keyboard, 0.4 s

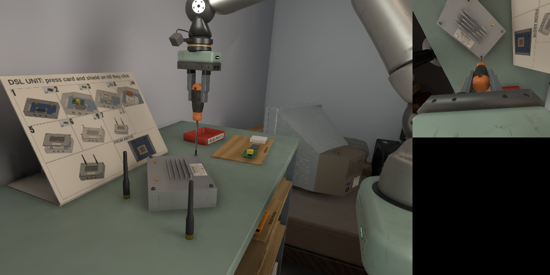R -18 104 761, 1 100 0, -84 0 55, 31. Base. Camera 322, 1 28 96, 100 -4 0

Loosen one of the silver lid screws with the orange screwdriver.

> r3 q47 x9
